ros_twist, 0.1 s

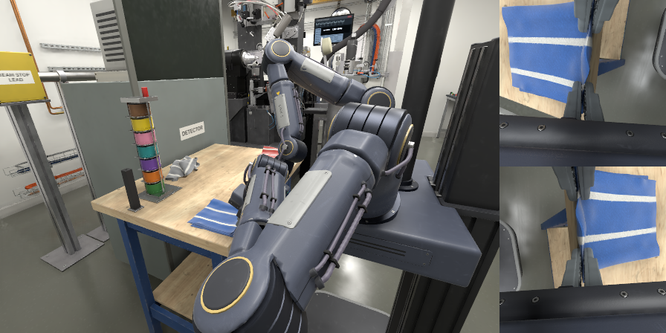R 347 87 848, 44 29 -85, 89 0 46, 4. L 348 171 849, 45 -19 -87, -89 0 -46, 4. Base. Camera 70 653 1247, 42 -83 -37, -90 -44 -3

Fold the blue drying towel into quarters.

right_twist: {linear: {x: -0.004, y: -0.001, z: -0.002}, angular: {x: 0.00, y: 0.00, z: 0.00}}
right_gripper: {position: 0.003}
left_twist: {linear: {x: -0.006, y: 0.000, z: -0.002}, angular: {x: 0.00, y: 0.00, z: 0.00}}
left_gripper: {position: 0.003}
cmd_vel: {linear: {x: 0.000, y: 0.000}, angular: {z: 0.00}}
